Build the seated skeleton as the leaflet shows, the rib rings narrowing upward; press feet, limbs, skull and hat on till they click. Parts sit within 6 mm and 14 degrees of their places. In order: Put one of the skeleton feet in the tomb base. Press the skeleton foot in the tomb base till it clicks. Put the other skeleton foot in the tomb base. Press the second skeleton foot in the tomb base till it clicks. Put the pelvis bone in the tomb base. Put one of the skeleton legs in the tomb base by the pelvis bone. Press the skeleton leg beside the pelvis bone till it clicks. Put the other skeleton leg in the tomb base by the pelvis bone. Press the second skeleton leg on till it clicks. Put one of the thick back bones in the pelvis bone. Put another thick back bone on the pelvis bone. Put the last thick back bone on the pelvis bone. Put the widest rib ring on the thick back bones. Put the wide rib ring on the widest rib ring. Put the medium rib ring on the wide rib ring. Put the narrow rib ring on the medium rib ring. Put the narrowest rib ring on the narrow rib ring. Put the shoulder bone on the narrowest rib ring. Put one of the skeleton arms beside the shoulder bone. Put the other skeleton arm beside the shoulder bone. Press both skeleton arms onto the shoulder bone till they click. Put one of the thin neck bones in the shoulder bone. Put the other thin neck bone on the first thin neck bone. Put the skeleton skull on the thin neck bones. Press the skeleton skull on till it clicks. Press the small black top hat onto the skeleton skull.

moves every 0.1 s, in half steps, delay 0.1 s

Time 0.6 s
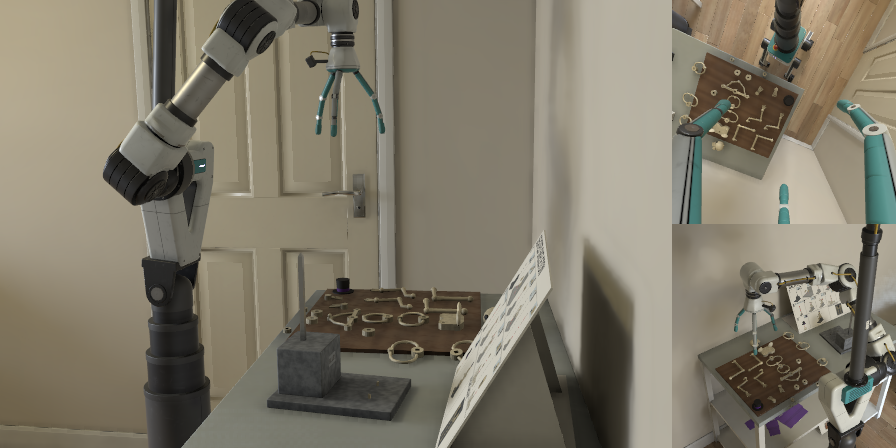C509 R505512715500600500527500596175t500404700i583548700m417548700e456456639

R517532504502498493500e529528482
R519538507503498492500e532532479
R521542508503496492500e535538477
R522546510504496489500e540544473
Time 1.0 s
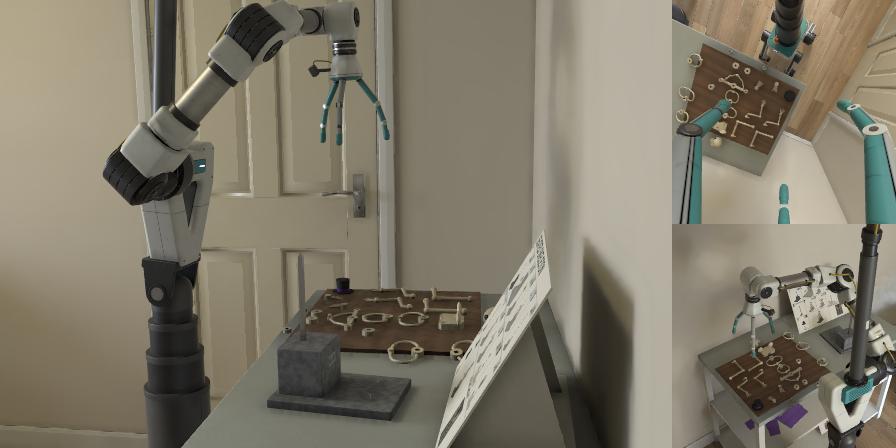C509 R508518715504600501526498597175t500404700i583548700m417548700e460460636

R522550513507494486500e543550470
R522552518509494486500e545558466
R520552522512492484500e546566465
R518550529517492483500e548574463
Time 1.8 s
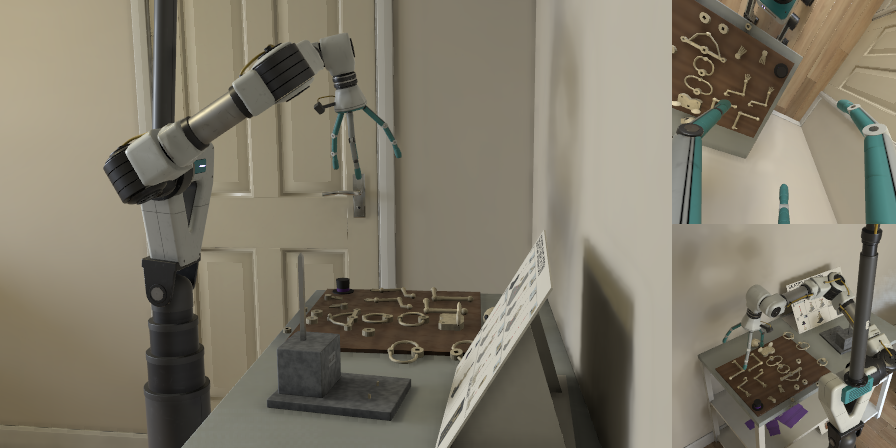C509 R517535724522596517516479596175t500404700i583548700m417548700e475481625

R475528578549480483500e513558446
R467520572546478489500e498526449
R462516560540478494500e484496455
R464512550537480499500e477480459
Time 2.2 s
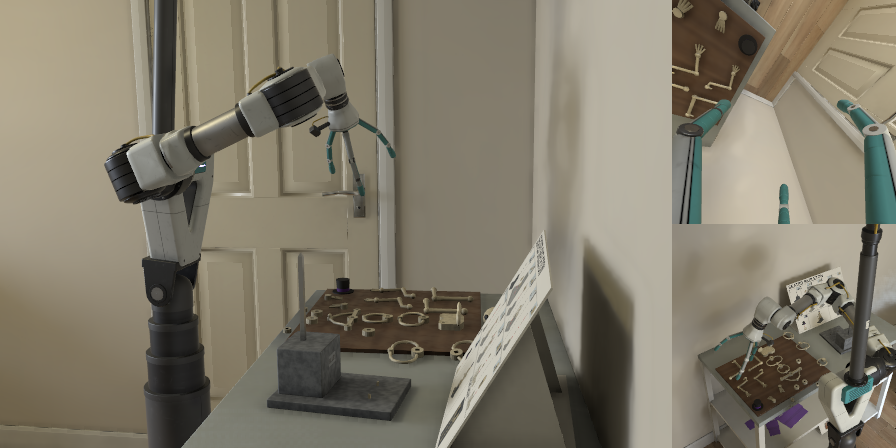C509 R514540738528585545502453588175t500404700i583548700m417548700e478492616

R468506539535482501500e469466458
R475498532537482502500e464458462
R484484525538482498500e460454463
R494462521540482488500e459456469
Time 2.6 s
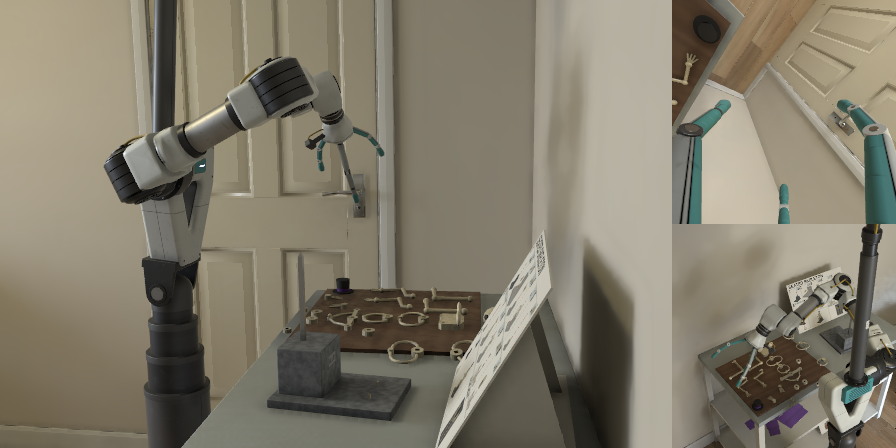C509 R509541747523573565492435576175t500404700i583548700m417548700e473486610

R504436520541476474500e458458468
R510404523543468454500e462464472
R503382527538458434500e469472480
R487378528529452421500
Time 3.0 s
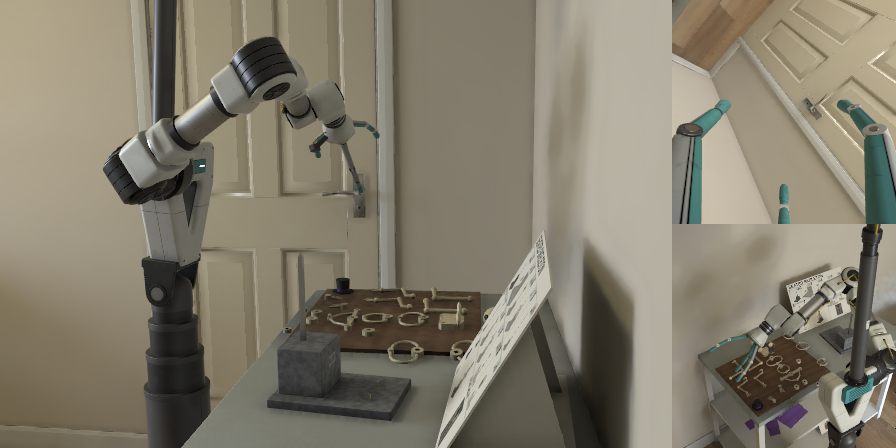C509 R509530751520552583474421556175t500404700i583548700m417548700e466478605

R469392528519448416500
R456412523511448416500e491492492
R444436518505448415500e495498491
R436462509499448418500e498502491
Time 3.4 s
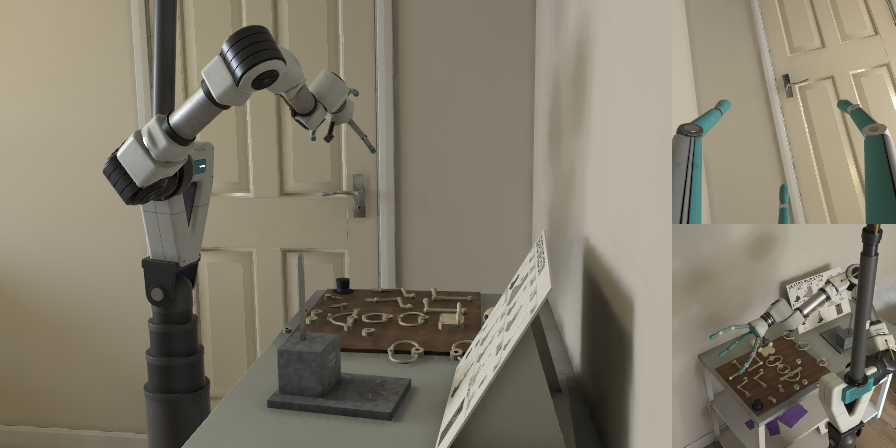C509 R505509756513531594426440530175t500404700i583548700m417548700e462473604

R429486501495448419500e496500493
R425508494489446421500e496498496
R424532487483446427500e497498497
R429554477477446432500e500500500
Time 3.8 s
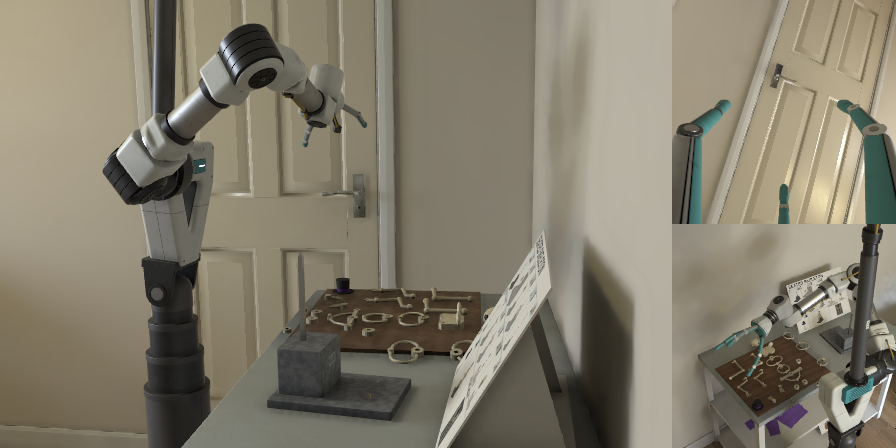C509 R493505756498530595401484503175t500404700i583548700m417548700e461473603

R434574470473446439500e504504502
R440590462469446447500e508506506
R448604456466450455500e512510508
R455614449463452461500e519518510
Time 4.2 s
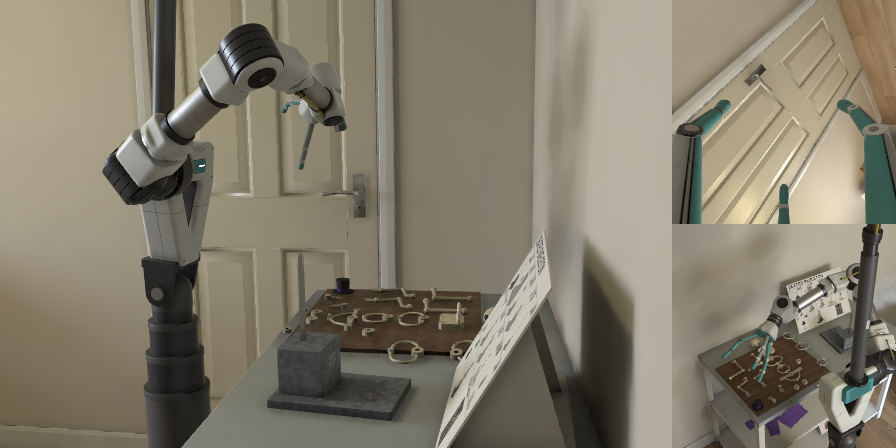C509 R479520749482549585408523467175t500404700i583548700m417548700e462473603

R462618445461456468500e523522511
R471620440458460473500e528526520
R483620438456466477500e530528519
R494614436455472479500e531532520
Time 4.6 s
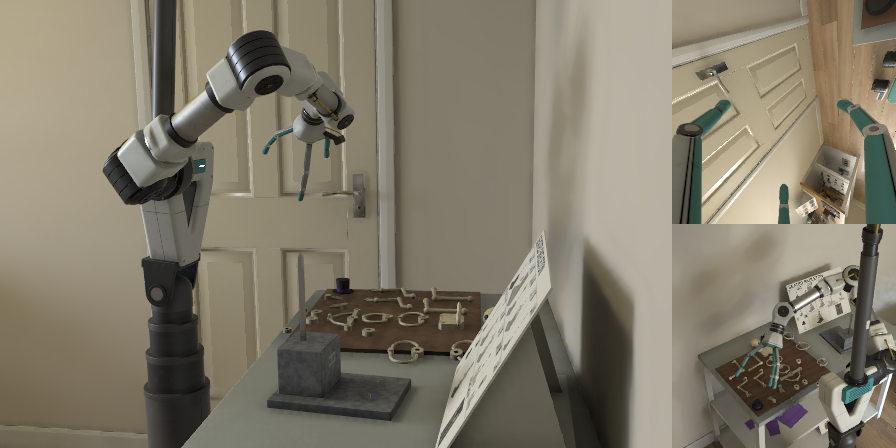C509 R472542738474571566425528440175t500404700i583548700m417548700e466478606

R504608435453476480500e533534522
R513600436456482480500e530532525
R522592438457486482500e529534517
R528582441462490481500e526532520
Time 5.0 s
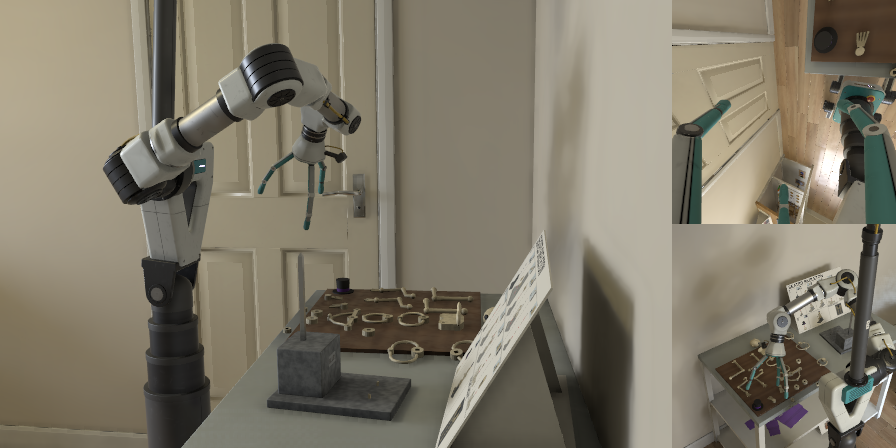C509 R472560726475586544436520425175t500404700i583548700m417548700e470482609

R535572445463492479500e525532523
R539562450466494479500e522528518
R540554454469496480500e520528517
R538546458473498481500e517526517
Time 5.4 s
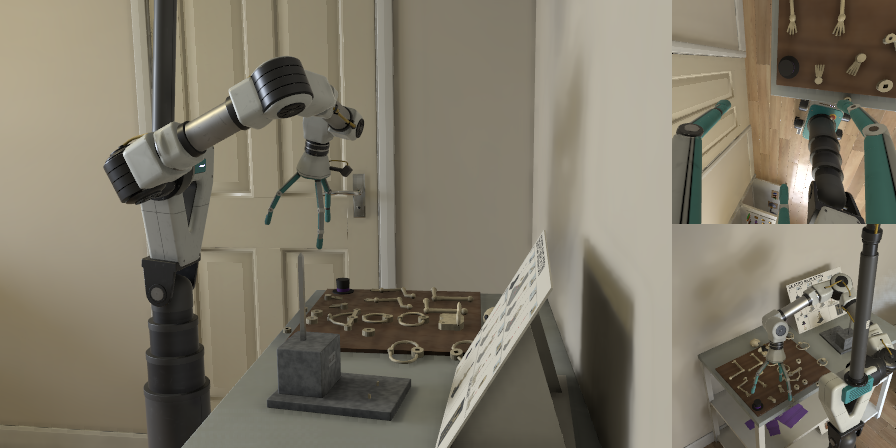C509 R479574714484596523442510419175t500404700i583548700m417548700e475488612

R538538464477500483500e515524511
R534530470478500484500e513520512
R531524475482502486500e511518509
R525518480484502488500e509514510
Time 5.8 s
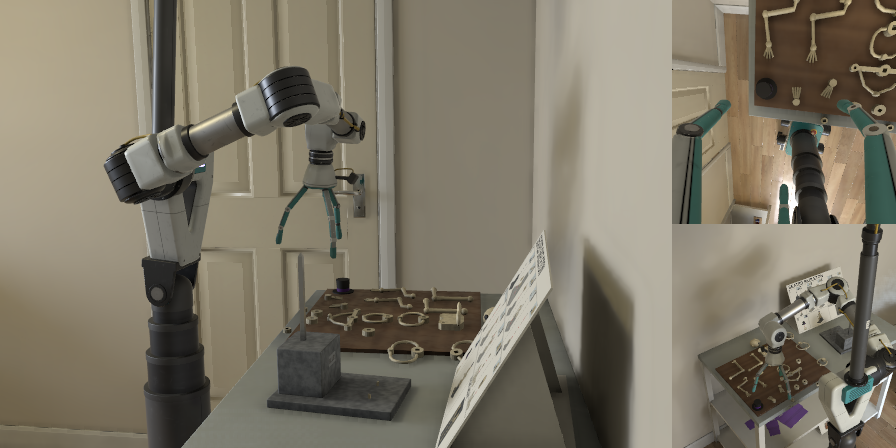C509 R486582706494599509443503418175t500404700i583548700m417548700e478492614

R521514484488502489500e507512505
R515508490491500492500e505510503
R509504495
hold
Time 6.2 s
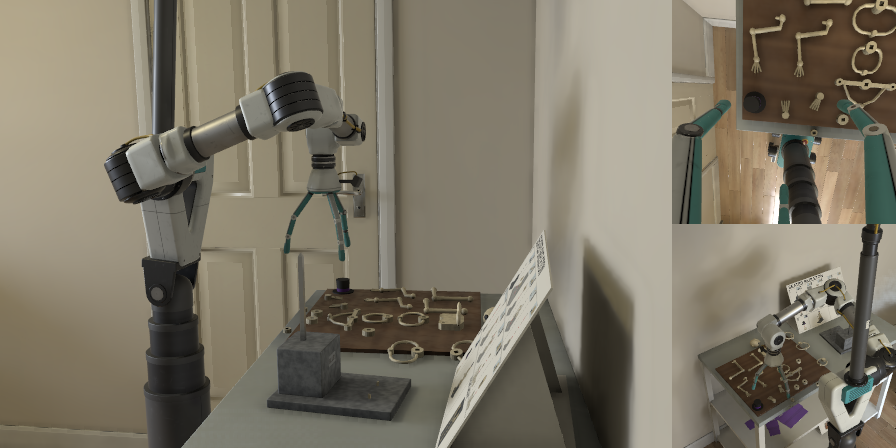C509 R491585702500600501443500418175t500404700i583548700m417548700e479494616

R501500501499500499500
hold
hold
R497498503
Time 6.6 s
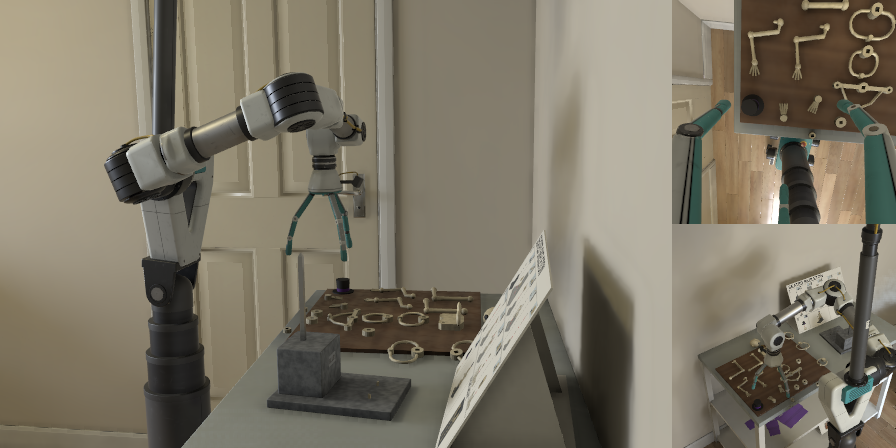C509 R492585702501600500443500418175t500404700i583548700m417548700e479494616

hold
hold
R496496504
hold
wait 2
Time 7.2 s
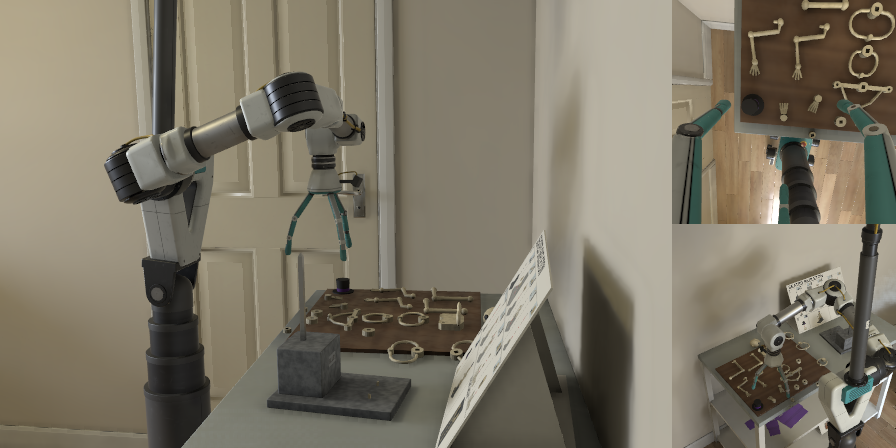C509 R492585702501600500443500418175t500404700i583548700m417548700e479494616

hold
R498520504t500504500i497498500m503498500
R498544504t500509500i492495500m508495500
R498570504t500512500i490494500m510494500
R500580503t500511500i490495500m510495500
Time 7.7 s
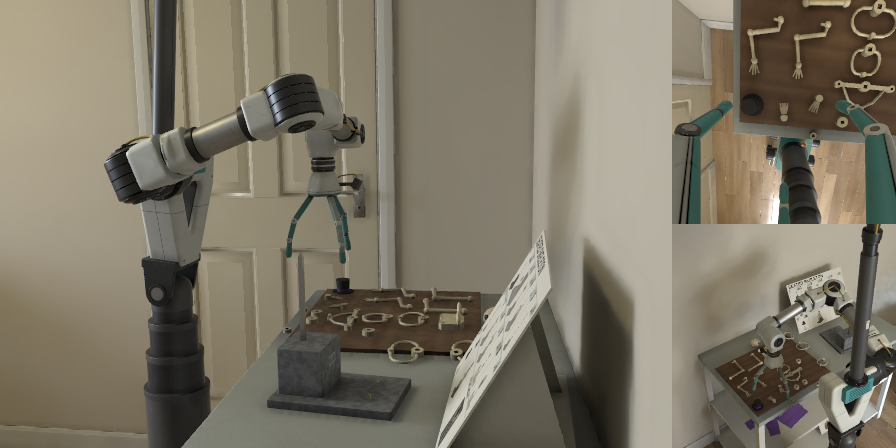C509 R491588702501600499443500418170t500409700i579546700m421546700e480495617

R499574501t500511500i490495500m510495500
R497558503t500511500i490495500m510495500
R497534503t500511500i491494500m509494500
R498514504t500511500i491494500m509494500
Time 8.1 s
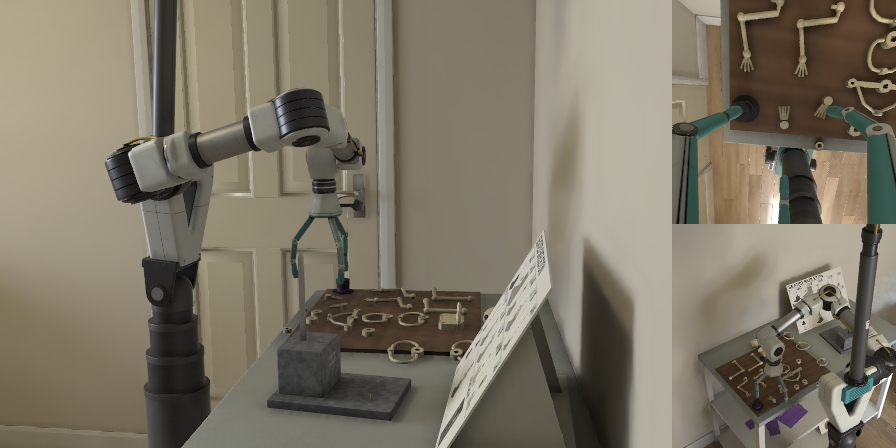C509 R491601702501600499443500418139t500424700i566538700m434538700e483502618

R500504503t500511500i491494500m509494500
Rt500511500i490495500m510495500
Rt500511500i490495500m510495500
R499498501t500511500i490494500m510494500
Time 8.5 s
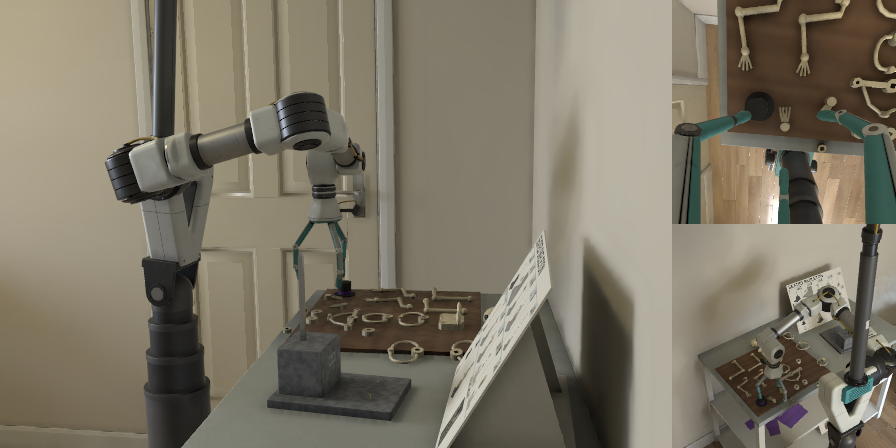C509 R492603702501600500443500418111t500439700i554531700m446531700e483503618

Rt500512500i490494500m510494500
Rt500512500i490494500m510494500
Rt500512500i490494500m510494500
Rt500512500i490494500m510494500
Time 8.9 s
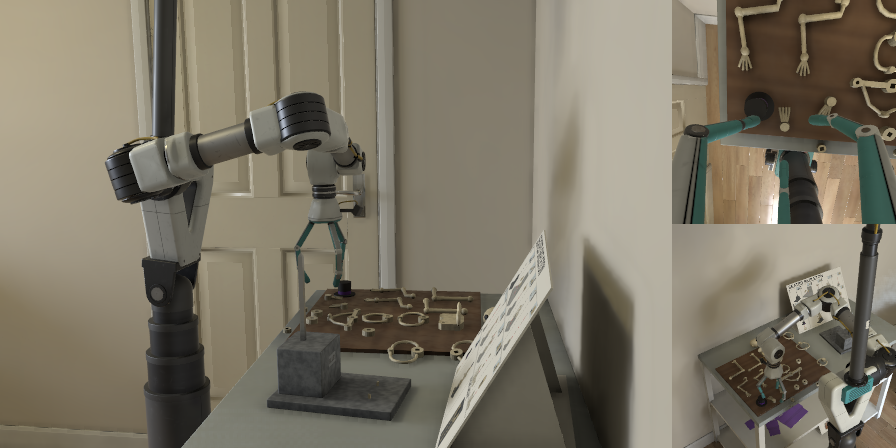C509 R492603702501600500443500418081t500454700i541524700m459524700e483503618

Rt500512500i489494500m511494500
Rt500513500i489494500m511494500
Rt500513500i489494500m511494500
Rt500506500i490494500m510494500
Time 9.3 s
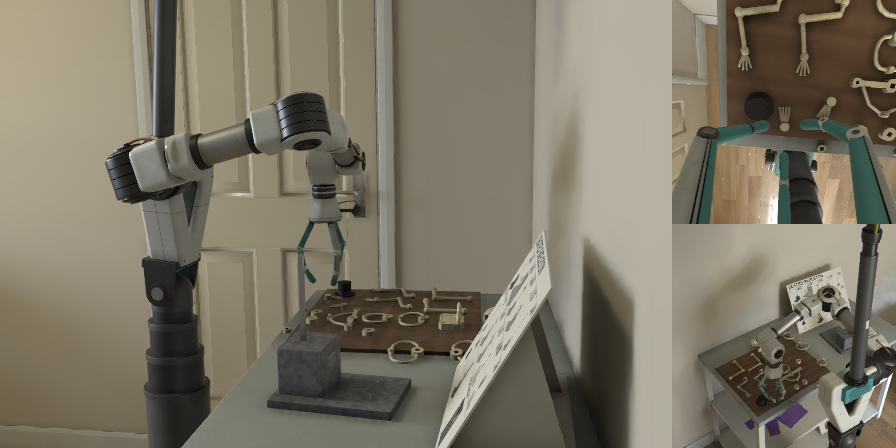C509 R492603702501600500443500418050t500470700i528516700m472516700e483503618

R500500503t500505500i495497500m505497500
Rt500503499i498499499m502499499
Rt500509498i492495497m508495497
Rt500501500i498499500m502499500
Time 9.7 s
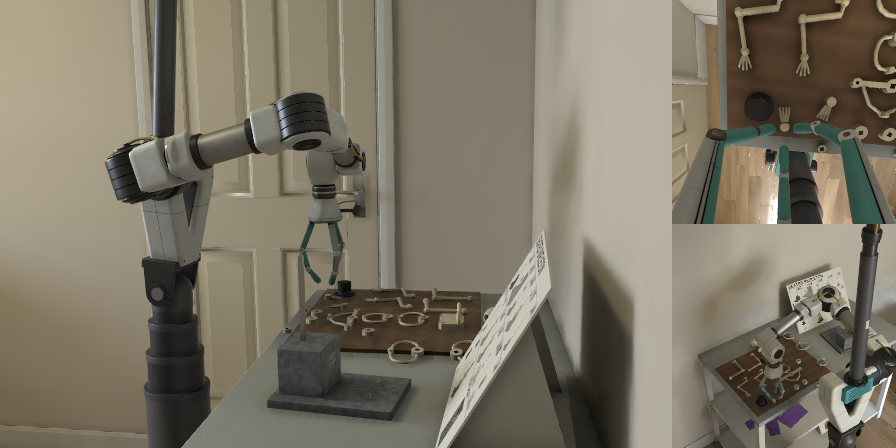C509 R492603702501600500443500418031t500479700i519511700m481511700e483503618

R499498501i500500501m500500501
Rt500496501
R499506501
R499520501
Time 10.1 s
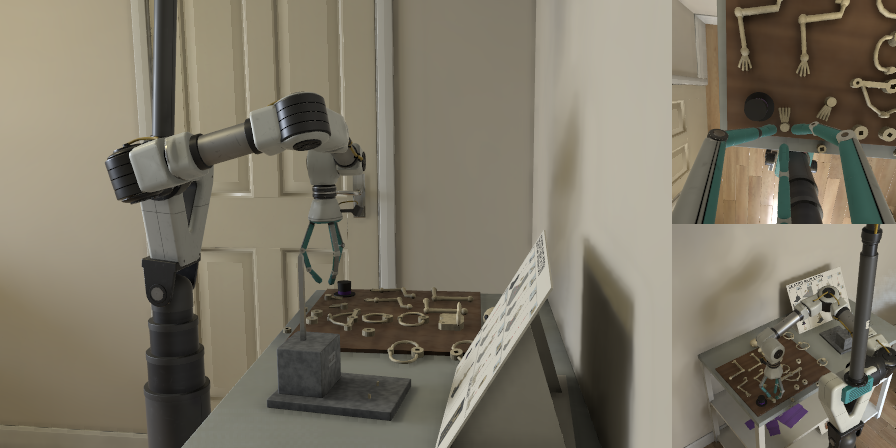C509 R492603702501600500443500418027t500480699i517510699m483510699e483503618

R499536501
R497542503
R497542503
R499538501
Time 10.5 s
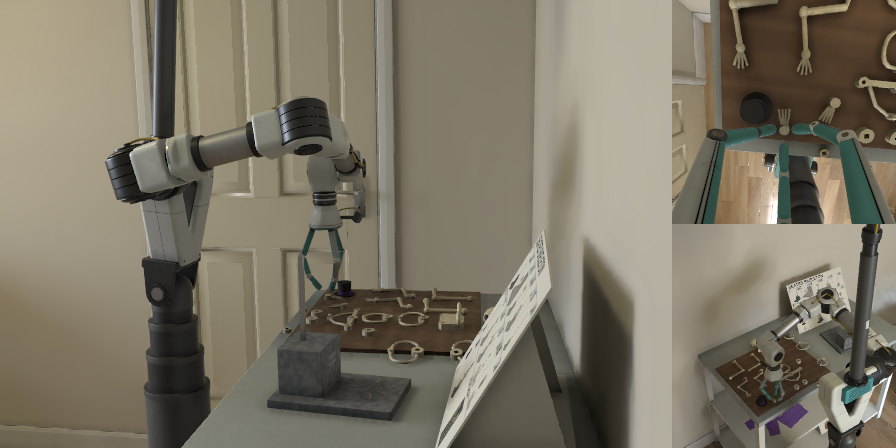C509 R492608702501600499443500418028t500480700i518510700m482510700e484506619

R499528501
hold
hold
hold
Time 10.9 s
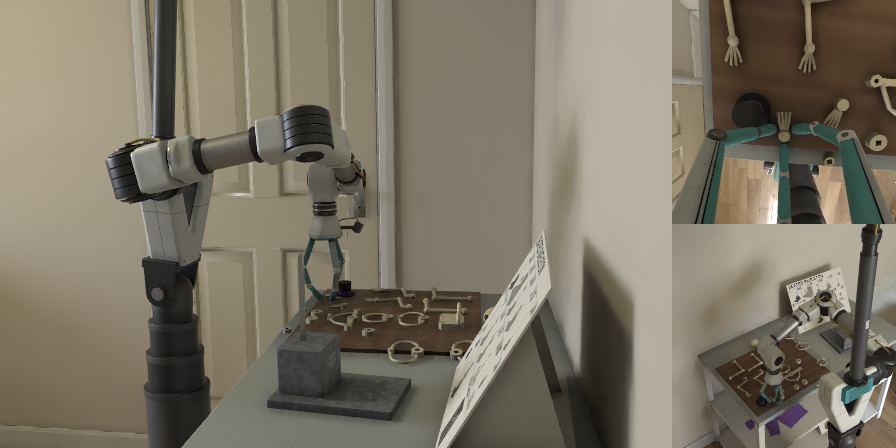C509 R492613702501600499443500418028t500480700i518510700m483510699e485509620

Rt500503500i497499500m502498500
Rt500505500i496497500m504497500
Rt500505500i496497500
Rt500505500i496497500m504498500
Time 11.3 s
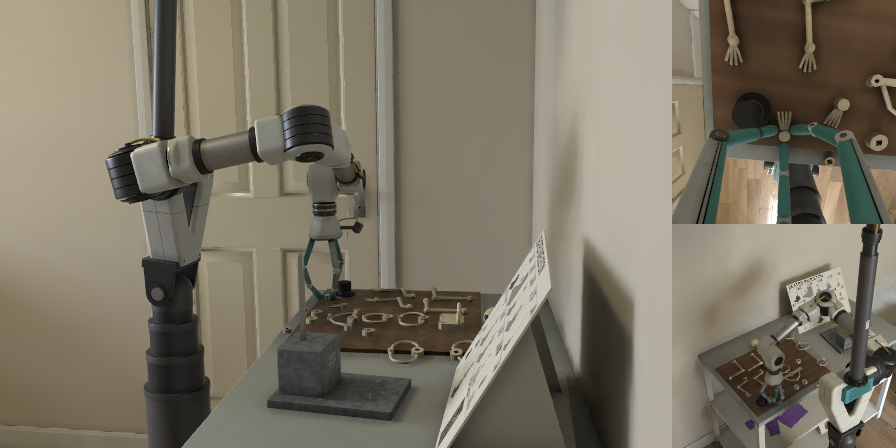C509 R491613702501600500443500418021t500483700i515508700m485508699e485509620

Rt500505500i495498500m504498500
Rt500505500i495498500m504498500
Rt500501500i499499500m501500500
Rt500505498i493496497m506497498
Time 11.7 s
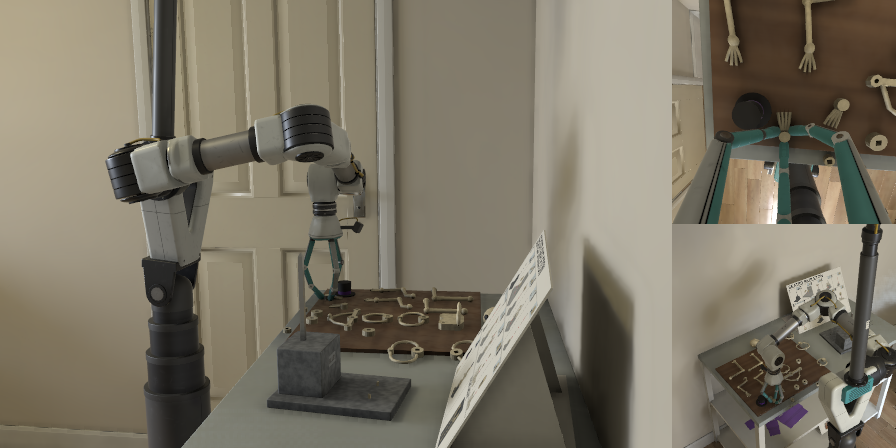C509 R492613702501600499443500418015t500487700i513507700m488507700e485509620

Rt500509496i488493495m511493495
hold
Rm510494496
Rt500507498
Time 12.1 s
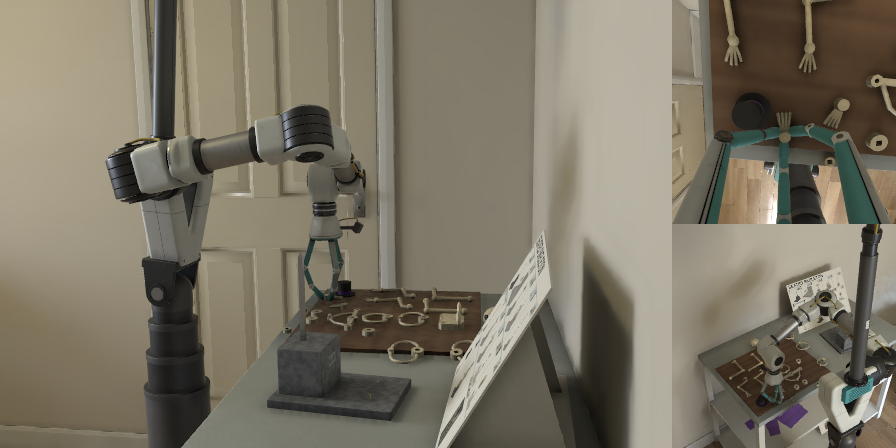C509 R492613702501600499443500418012t500489699i512507700m489506699e485509620

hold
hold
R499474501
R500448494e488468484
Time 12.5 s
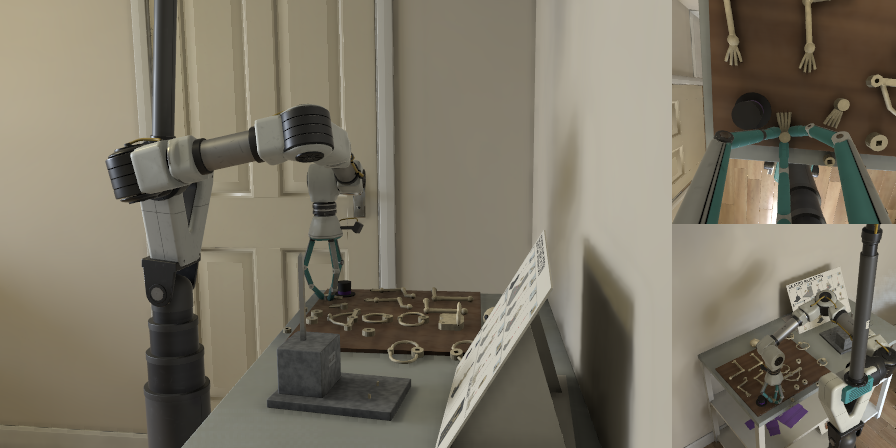C509 R491613702501600499443500418013t500488699i512507700m489506699e485509620

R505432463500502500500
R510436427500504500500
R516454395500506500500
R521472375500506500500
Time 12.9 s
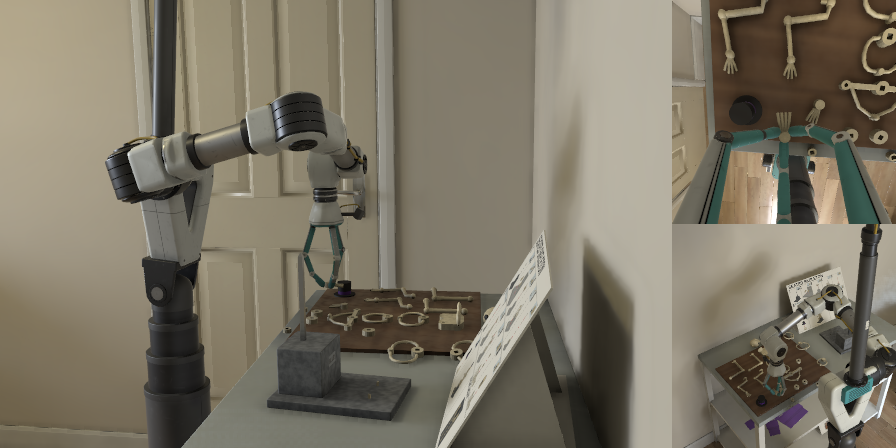C509 R493603694501600500442500419013t500488699i512507700m489506699e481503613

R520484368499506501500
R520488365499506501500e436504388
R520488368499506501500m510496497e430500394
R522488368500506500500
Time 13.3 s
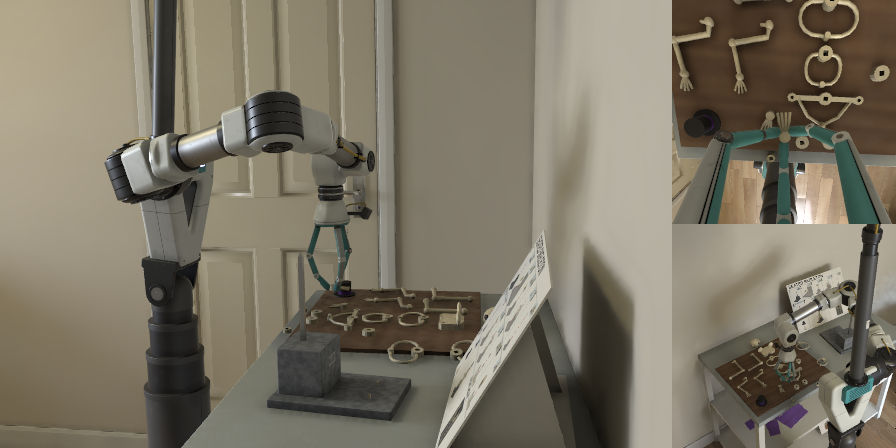C509 R497600671501600500439500421013t500488699i512507700m489506699e472503592

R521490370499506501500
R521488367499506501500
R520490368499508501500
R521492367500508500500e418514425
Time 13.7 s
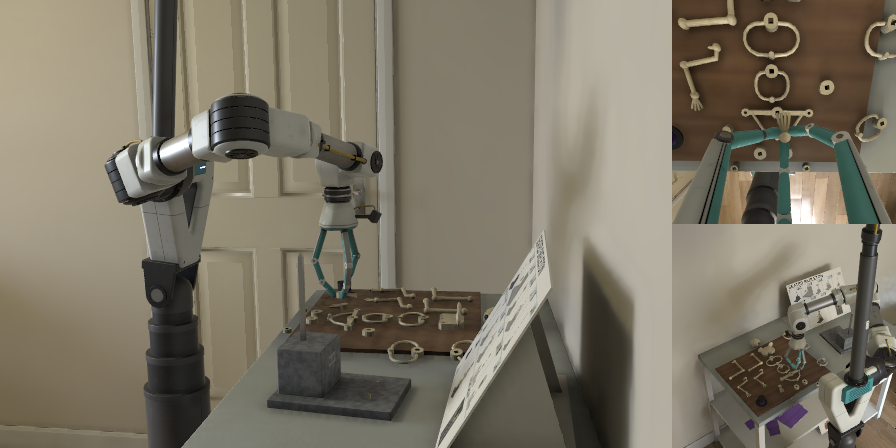C509 R501598648500600500436500423012t500489699i512507700m489507699e458504575

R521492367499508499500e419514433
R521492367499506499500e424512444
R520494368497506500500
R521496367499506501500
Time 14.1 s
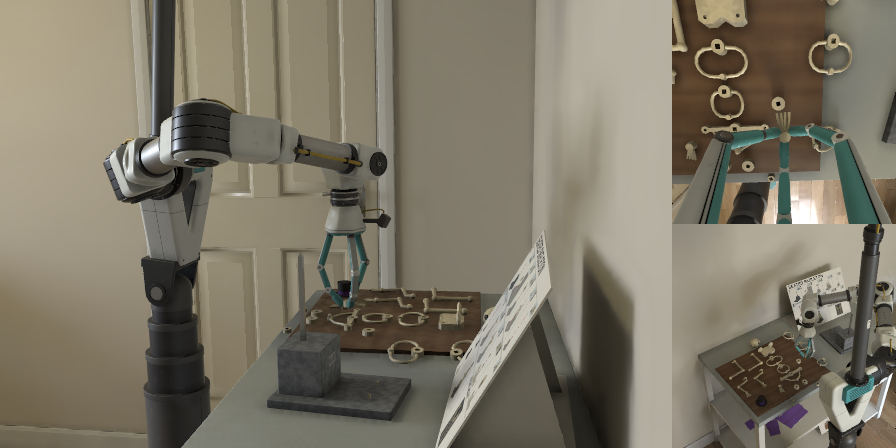C509 R504597624501600500433501426012t500489699i512507700m489507699e444506563

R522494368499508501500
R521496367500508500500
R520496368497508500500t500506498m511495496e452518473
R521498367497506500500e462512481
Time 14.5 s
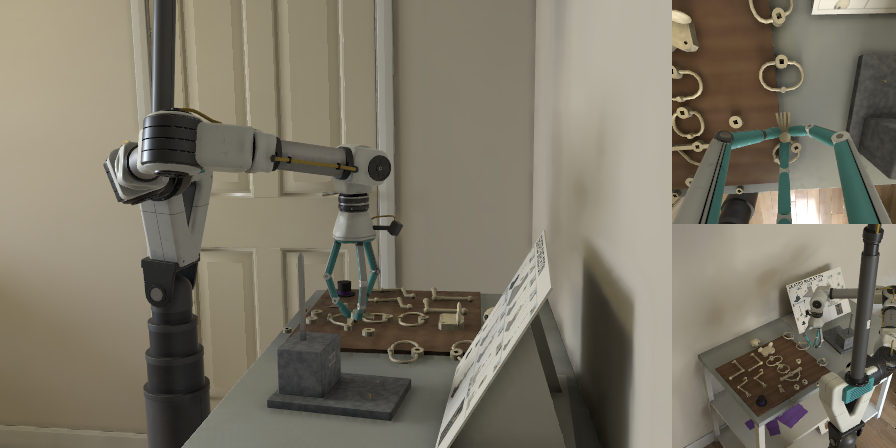C509 R508597600500600501429500429012t500489699i512507700m489507699e434510556

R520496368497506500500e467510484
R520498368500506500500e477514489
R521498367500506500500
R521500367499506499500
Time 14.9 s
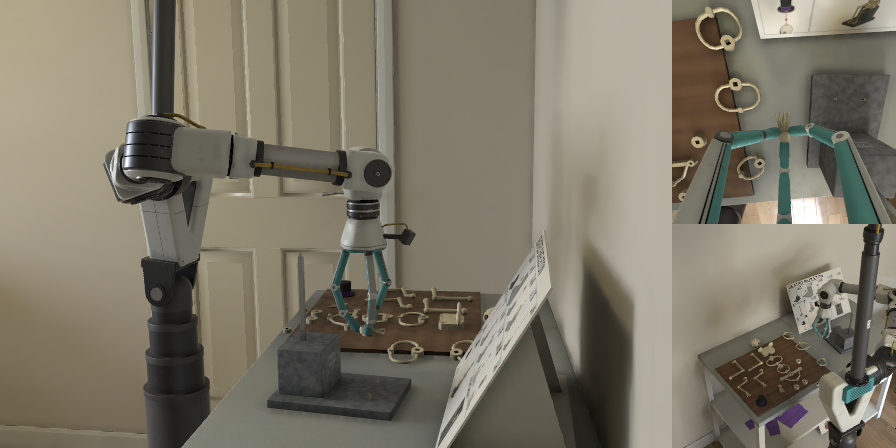C509 R512597577499600501427500432012t500489699i512506700m489507699e427512553

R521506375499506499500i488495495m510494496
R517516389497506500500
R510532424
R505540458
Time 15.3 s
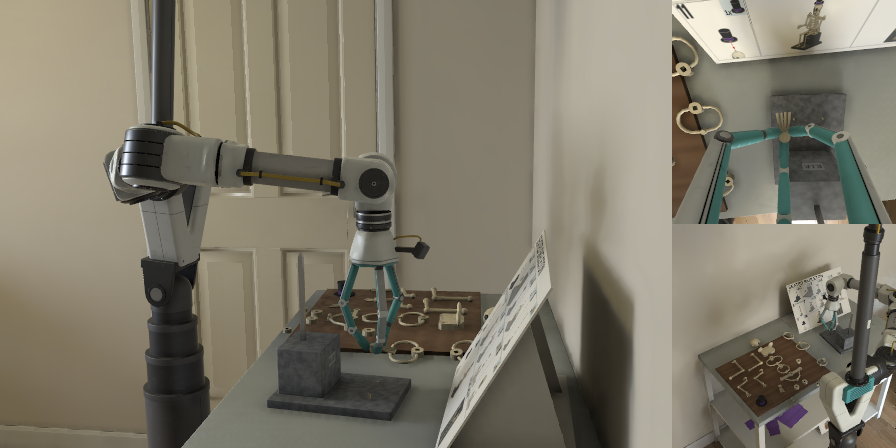C509 R516599555499600501425500434012t500488699i512507699m489507699e427515552

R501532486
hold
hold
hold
